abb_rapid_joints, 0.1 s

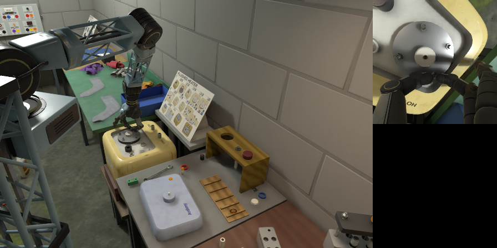R joints 25 84 34 82 -64 32 -35, 779 -31 28, 5 14 -99, 28 95 14, 5, tips 0 -16 158, 30 100 174, 0 12 161, -30 98 175. Torso joints 818. Camera -456 -644 878, 83 19 -52, 23 -97 0
MoveAbsJ [25.0,83.9,34.3,81.5,-63.7,31.6,-34.8], vmax, fine, tool0;
g_MoveTo 4.7;
Set_thumb [0.0,-15.9,158.5];
Set_index [30.3,99.6,174.2];
Set_middle [0.0,12.1,161.2];
Set_ring [-30.3,97.7,175.0];
Set_torso [817.6];

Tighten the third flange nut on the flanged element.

MoveAbsJ [18.2,79.9,24.1,83.3,-54.7,23.0,-17.5], vmax, fine, tool0;
g_MoveTo 0.0;
Set_thumb [0.0,7.0,141.3];
Set_index [30.3,96.2,176.0];
Set_middle [0.0,-24.1,130.8];
Set_ring [-30.3,95.6,176.3];
Set_torso [818.5];
